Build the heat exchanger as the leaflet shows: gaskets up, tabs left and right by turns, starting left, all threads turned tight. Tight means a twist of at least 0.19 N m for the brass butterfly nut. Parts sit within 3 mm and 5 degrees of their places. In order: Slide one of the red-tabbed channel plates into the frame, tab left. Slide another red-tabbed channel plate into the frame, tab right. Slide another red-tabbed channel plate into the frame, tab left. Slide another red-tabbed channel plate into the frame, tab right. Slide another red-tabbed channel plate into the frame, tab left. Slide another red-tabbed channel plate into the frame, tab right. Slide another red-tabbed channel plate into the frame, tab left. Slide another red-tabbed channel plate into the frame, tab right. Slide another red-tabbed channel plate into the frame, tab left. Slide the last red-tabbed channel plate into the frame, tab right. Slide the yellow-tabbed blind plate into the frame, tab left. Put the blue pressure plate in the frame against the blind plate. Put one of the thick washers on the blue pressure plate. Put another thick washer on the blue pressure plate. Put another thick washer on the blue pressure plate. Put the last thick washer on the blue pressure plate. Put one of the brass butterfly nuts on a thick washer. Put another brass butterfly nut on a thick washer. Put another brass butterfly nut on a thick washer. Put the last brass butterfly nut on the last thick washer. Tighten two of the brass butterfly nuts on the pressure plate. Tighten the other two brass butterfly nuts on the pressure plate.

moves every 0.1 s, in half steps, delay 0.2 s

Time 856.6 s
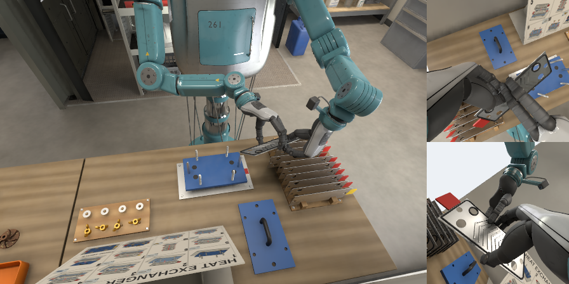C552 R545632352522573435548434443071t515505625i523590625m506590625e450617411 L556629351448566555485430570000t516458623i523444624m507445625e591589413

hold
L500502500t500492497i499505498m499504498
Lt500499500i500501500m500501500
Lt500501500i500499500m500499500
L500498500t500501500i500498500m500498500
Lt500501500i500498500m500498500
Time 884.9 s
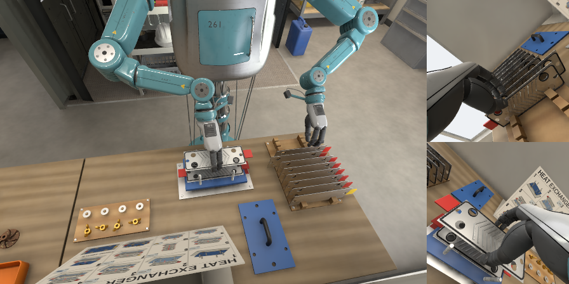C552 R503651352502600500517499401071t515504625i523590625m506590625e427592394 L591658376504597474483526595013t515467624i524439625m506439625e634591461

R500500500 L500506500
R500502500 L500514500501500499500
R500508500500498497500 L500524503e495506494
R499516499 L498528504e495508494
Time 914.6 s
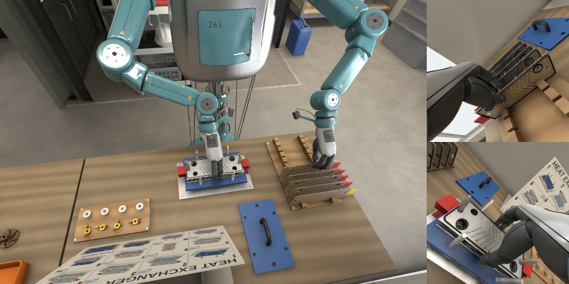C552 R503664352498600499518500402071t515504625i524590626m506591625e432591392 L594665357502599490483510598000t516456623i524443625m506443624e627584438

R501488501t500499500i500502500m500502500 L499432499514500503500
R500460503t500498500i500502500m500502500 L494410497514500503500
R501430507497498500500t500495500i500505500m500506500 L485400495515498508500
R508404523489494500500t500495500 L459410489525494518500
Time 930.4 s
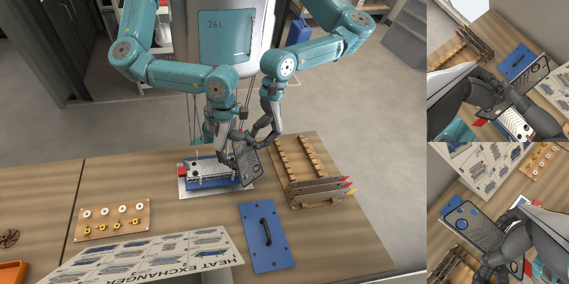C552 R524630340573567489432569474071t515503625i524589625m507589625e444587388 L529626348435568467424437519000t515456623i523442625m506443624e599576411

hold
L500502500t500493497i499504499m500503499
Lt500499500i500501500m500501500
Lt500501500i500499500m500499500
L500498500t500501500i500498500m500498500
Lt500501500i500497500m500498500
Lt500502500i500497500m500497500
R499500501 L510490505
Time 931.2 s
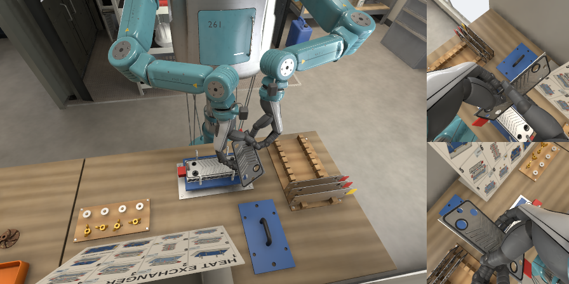C552 R524630340573567489432569474071t515503625i524589625m507589625e444587388 L529626348435568467425437519003t515458624i523440625m506441625e599576411

R497500503499500501500 L522480509499502499500t500503500i500501500m500499500
R493504504497492506500 L544478511497508491500t500506500
R488508508493478513500 L563484509495518483500t500506500m500501500
R480512511487460521500e480486497 L579502499491532470500
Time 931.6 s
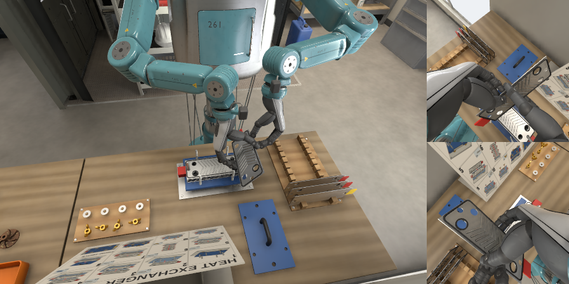C552 R524630340573568489432568473071t515503625i524589625m507589625e444587388 L532624350435569467424438521007t515461624i523438625m506439625e604574413

R474516513481446529500e476482495 L589522490486544459500t500503501m500500501e545478524
R473520515478438532500e476484498 L594536486484552451500e543482525
R473522518476436533500e477486499 L597538486483554450500i501500500e540488528
R474522519476434536500e477486499 L597542486483554450500e539494529
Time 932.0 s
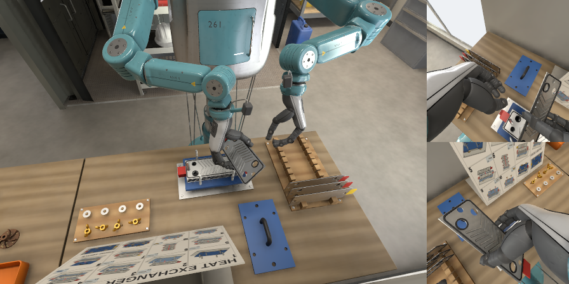C552 R519634343561579502435552444071t515503625i524589625m507589625e439584388 L550626349447581477420460545012t515466624i523439625m506439625e613570418

R474520519476434536500e479486498 L597542486482554449500e537496531
R474522519478434535500e477486499 L597542486482554449500e534500531
R474522519478434535500e476486501 L595542487483554450500e533502532
R474524522476436536500e477488502 L591546488483552450500e527506532
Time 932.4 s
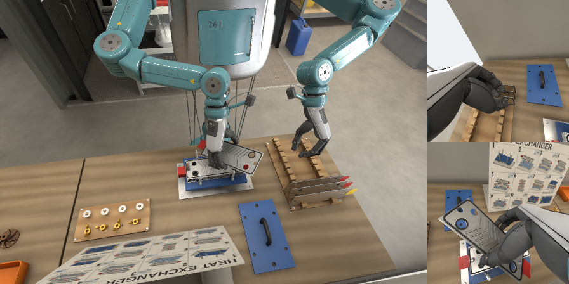C552 R512639347535593510461525411071t515503625i524589625m507589625e435581388 L572635347472594483437496578013t515467625i524439625m506439626e621569425

R474524522476438533500e477488502 L587550490483550453500
R480530519482448528500 L568562491488538464500
R483534514487460521500 L547570494492526477500
R490530507493478513500 L520560498495512489500
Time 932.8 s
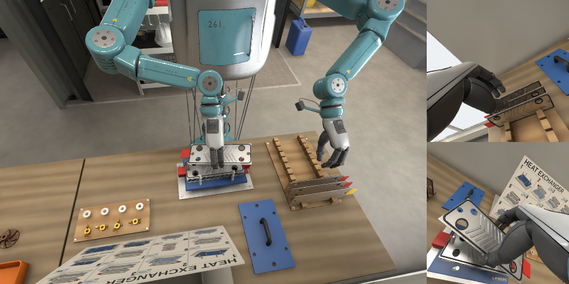C552 R505645351507600503503503400071t515503625i524589625m507589625e430579388 L592646344499597477473522594013t515467625i524439625m506439626e626572431

R496524504497492506500 L506542500499504496500
L500520500
L500506500
R501500499
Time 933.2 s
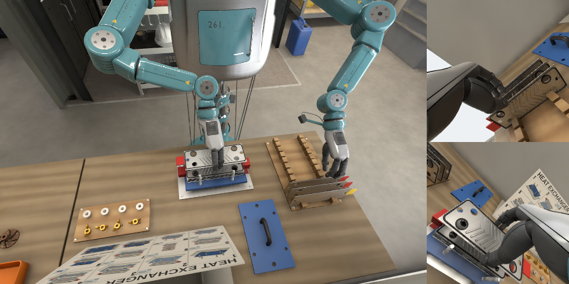C552 R503650353499600499517499401071t515503625i524589625m507589625e430581389 L596657344505597475484526595013t515467625i524439625m506439626e624577431

hold
L500502500
L500508500
R500502500500498503500 L499514501
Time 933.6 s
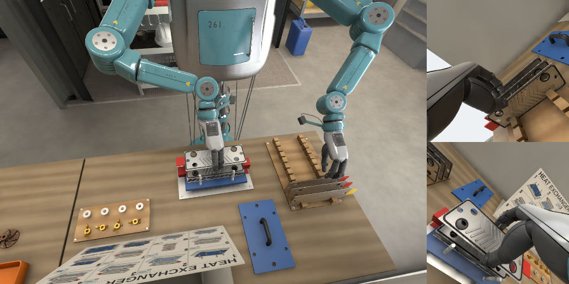C552 R503651353499600499517499401071t515503625i524589625m507589625e430581389 L596657344504597475484526595013t515467625i524439625m506439626e624578431

R500510497 L498524504
R500518497501500504500 L500530506e492516497
R501528499 L500530506503498500500e490510495
R500534500 L498522504508498500500t500496500e489500488
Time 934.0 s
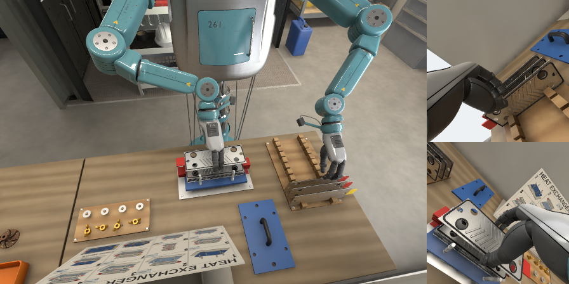C552 R503652352497600499518499402071t515503625i524589625m507589625e431582389 L596661344504597475483526595013t515467625i524439625m506439626e623581431

R499538501 L501512499517500503500t500494500
R500536500 L500504494521500505500t500494500
R500526500 L502498493517500503500t500494500
R500514500 L500496494510500502500i500499501m500501500
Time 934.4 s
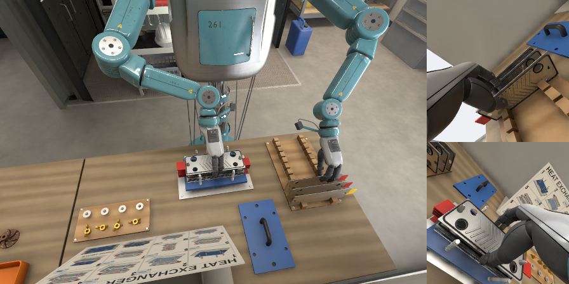C552 R503660352496600499518500402071t515503625i524589625m507589625e433586390 L596666345503598483483517597009t515463625i524439625m506439626e620578427

Lt501495498i499503500m500503499
Lt501489496i499507499m500506498
Lt502484493i498510497m500509497
Lt502484493m500509496
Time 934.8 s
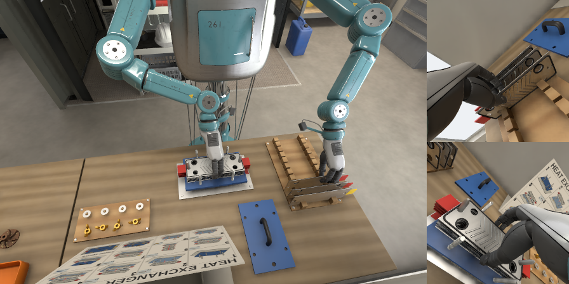C552 R503663352496600499518500402071t515503625i524589625m507589625e434587390 L596665344502599489482511598002t515458624i524441625m506442625e619577425

Li499507497
Lm499509496
Rt501515500i499494500m499492499
Rt500505500i500498500m500497500 L500490500503500500500
Rt500499500i500501500m500501500 L500478500507500502500
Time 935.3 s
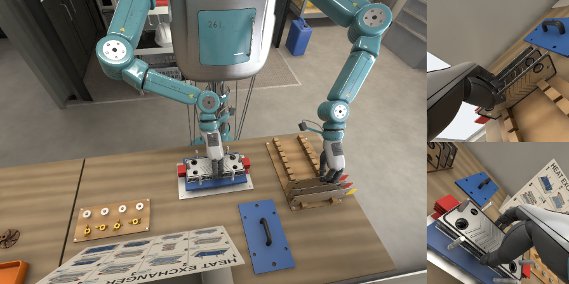C552 R503663352496600499518500402071t515503625i524589625m506589625e433587390 L596665344502599489482511598000t515456623i524443625m506443625e619577425

R500496500t500499500i500501500m500501500 L500456500511500503500
R500488500t500498500i500502500m500502500 L499432499514500503500
R500462503497498500500t500498500i500502500m500502500e493476493 L494410500514500503500e507422493
R503434509t500495500i500506500m500507500e485464490 L484400501515498508500
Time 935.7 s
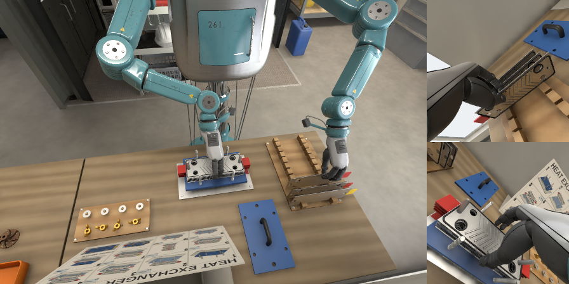C552 R503662352496600499518500402075t515501625i524591625m506591625e433587390 L596657344500600496482504598000t515456623i524443625m506444625e620568424

R509410527490494498500t500496500i500506500e480460491 L457410504525492518500e496448493
R514398547480490497500e478464494 L426430509539488529500e479474481
R522394564470484495500e486470494 L402450513550486538500
R529402574466482493500e500482494 L388462515557486543500
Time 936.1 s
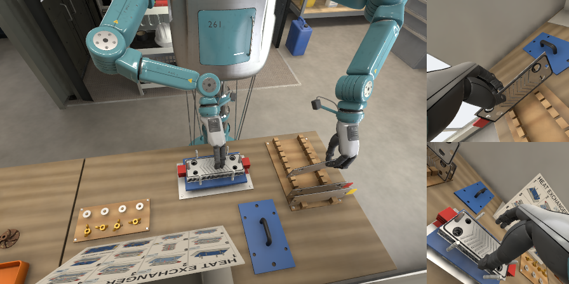C552 R505647356498600493521494402086t515496624i524597625m506597625e431581388 L590640345491599510479488597000t516456623i524442625m506444625e620558423

R546422561462480492500e527492491 L384470516557484546500
R567444536459478492500 L393472515552484544500
R586470504456476492500 L422482513542488532500t500485494i498508497
R600488480455476493500e572516492 L450488508525494521500
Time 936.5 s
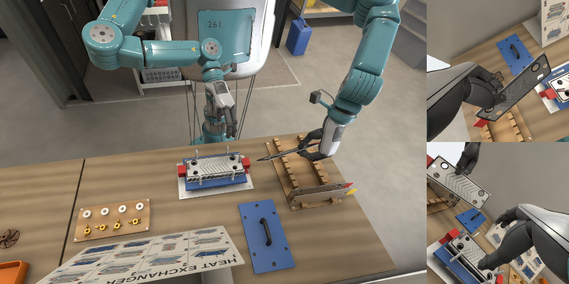C552 R515626368507593464534464413087t515496624i524598625m506597625e434577386 L563630350456577547481441578000t516456623i524442625m506444625e606560413

R603498469456476492500e575514495 L476494504512496510500
R600500469459478492500e569514501
R574502477469482493500e549512503
R546500484480488497500
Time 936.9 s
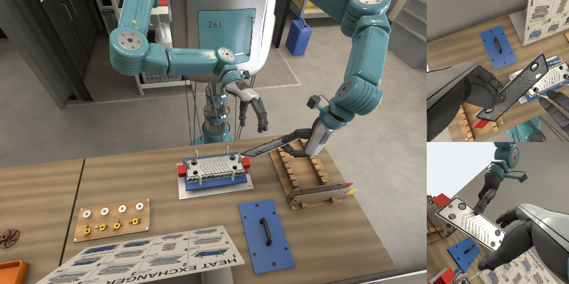C552 R536624362520577439544438436087t515496624i524598625m506598625e449580386 L556628351447566554484430570000t515456624i523442625m506444624e601563410

R521502491492494497500
hold
hold
hold
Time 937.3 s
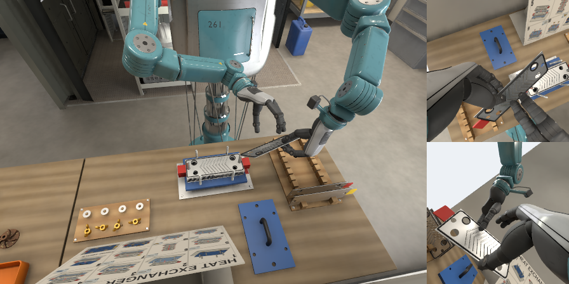C552 R543624360526571434546431444087t515496624i524598625m506598625e453581386 L556628351447566554484430570000t515456624i523442625m506444624e601563410

R500506494
R503512489
R505522479500498500500
R509528472500496500500
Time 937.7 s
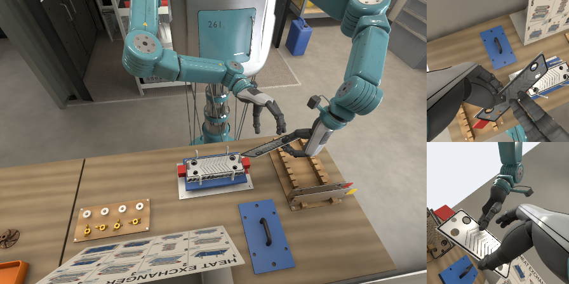C552 R543625359526571434546431444087t515496624i524598625m506598625e453582386 L556628351447566554484430570000t515456624i523442625m506444624e601563410

R509528472
R508524476501498499500
R505516485e507502502
R503508492
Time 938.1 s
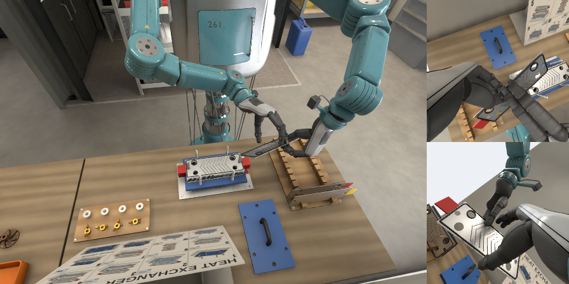C552 R545631353527571435547431445087t515496624i524598625m506598625e454584387 L556628351447566554484430570000t515456624i523442625m506444624e601563410

R502504496
hold
Lt499486494m500507497
hold
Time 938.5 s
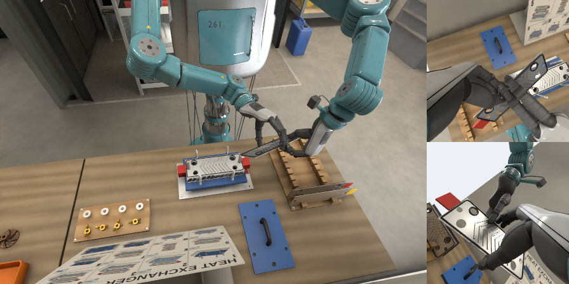C552 R546632352527571435547431444087t515496624i524598625m506598625e455584387 L556628351447566554484430570000t515456624i523442625m506444624e601563410

Rt500502500i500497500m500497500
Rt500508500i500492500m500492500
Rt500512500i500489500m500488500
Rt500504500i500498500m500498500
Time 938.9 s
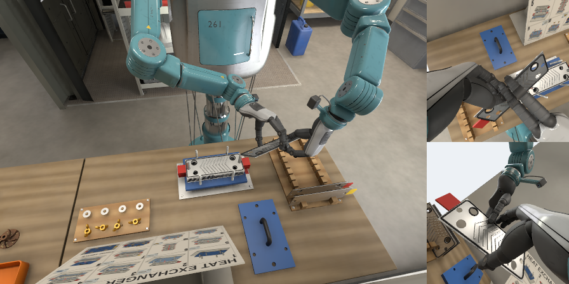C552 R546632352527571435547431444083t515497625i524595625m506596625e455584387 L556628351447566554484430570000t515457624i523442625m506444624e601563410

Rt500508501i499497501m500498500
Rt500516501i499494501m500494500
Rt501517500i499492500m500492499
Rt501517499i499490500m500491499
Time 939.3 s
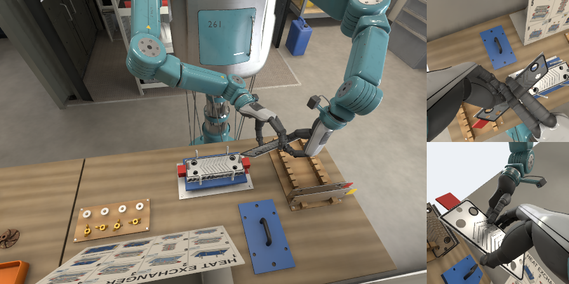C552 R546632352527571435547431444072t515504625i524591626m506591625e455584387 L556628351447566554484430570000t515457624i523442625m506444624e601563410

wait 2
Ri500491500
L500500500t499489496i499506498m499505497
L500502500t500496499i500502499m500502499
Lt500501500i500499500m500499500
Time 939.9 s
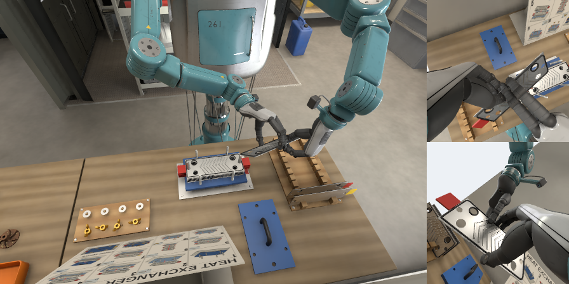C552 R546632352527571435547431444071t515504625i524590625m507590625e455584387 L556628351447566554484430570000t515457624i523442625m506444624e601563410

Lt500501500i500498500m500499500
Lt500501499i500498500m500498500
L500498500t500502500i500498500m500498500
L501496499t500503500i500497500m500497500
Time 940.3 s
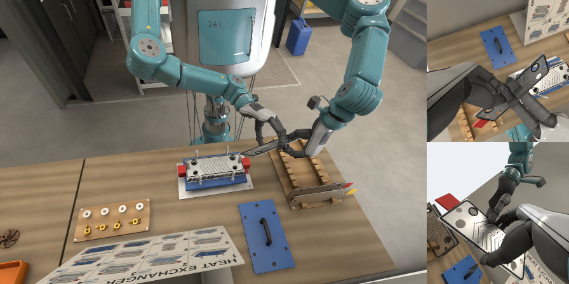C552 R546632352527571435547431444071t515504625i524590625m507590625e455584387 L556629351447566554484430570003t515459624i523440625m506442625e601563410

L510488490i500499500
R493500501501502501500 L520480481497500497500t500506500m500499500
R473506501513506502500 L539480474486502491500i500502500
R448514497525514504500 L557492471474504484500t500504500i500501500
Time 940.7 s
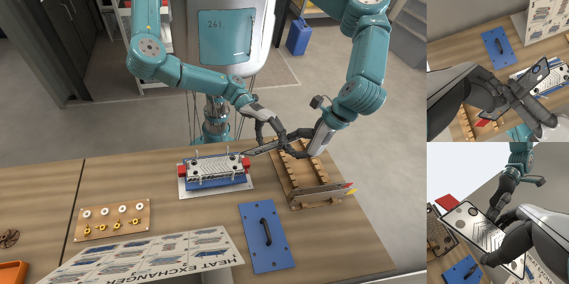C552 R545633352527571435547432444071t515504625i524590625m507590625e455584387 L558626349448567553484431570009t515462624i523438625m506440625e600562410

R415522495542522507500e442476491 L573518472457508472500m500500501
R391530495558530509500e427468492 L581540478443508463500t500501501
R377536495568536510500e418464498 L585550486436510459500
R377538495568536510500e424468503 L582552488436510459500t500501500e553482538
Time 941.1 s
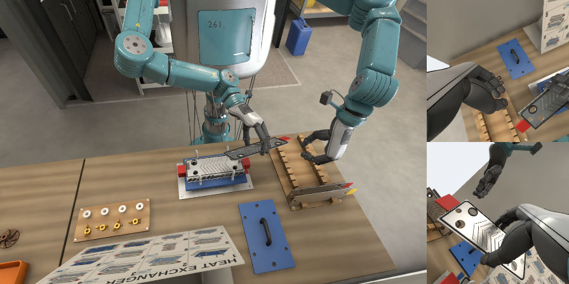C552 R531637352517585451541449425071t515504625i524590625m507590625e447582386 L571629343462585537478452585012t515466624i523439625m506440625e606559412

R403534496554528507500e442476505 L571552491444510464500e536498529
R432534498538518505500 L558550492451510469500
R452532496527514505500 L553552492456508473500
R470528498515508505500 L545564493462506478500
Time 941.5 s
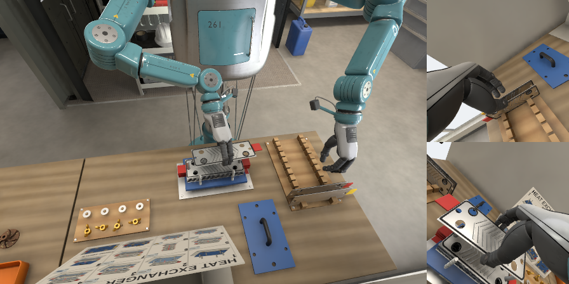C552 R508645353504599489523489403071t515504625i524590625m507590625e432576387 L588640340490599499477499597013t515467624i523439625m506440626e618557421

R489522500507504502500 L536572494472504482500
R497512500 L520560495485502490500
L507540496
L500518497
